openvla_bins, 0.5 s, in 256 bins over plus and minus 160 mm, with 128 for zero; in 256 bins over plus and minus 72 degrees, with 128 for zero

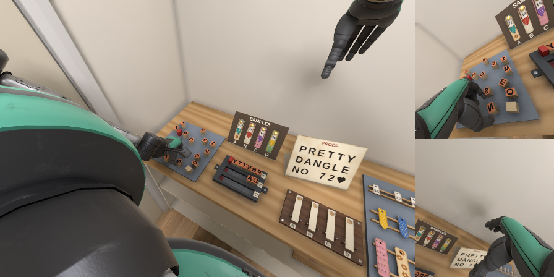R 285 -173 369, 3 67 74, 60 -60 52, 96, tips 15 -12 123, 21 106 124, 4 106 125, -13 107 122, -28 104 102. L -119 78 647, 3 67 74, -22 73 -65, 23, tips 15 -20 124, 15 -73 125, 6 -43 74, -10 -40 66, -22 -39 59. Base. Head 37 46. Camera 1390, -3 -67 -74

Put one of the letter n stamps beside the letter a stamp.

128 128 128 128 128 128 255 128 128 128 128 128 128 128 128 128 128 128 128 128 128 128 128 137 140 128 128 128 28 128 125 128 128 133 128 128 128 128 128 128 128 128 128 128 128 128 128 128 128
